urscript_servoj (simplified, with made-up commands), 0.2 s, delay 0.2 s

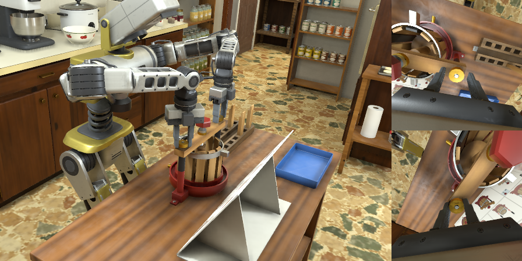R joints 118 40 -108 112 -71 83 112, 395 -143 211, 0 0 -100, 71 70 0, 31. L joints 108 34 -97 107 -75 89 -109, 404 107 212, 0 0 -100, 2 100 0, 52. Torso joints 390. Base. Camera 891 -1066 764, -40 81 -44, 88 47 7
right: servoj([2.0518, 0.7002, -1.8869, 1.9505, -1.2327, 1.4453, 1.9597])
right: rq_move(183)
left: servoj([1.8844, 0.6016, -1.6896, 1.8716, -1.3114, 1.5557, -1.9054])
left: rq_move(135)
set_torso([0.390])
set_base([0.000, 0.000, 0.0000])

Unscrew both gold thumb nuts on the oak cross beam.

right: servoj([1.9834, 0.7167, -1.8026, 1.9493, -1.2682, 1.4987, 0.9914])
right: rq_move(254)
left: servoj([1.9652, 0.5862, -1.7866, 1.8661, -1.2563, 1.4923, -0.9473])
left: rq_move(201)
set_base([0.000, 0.000, 0.0003])
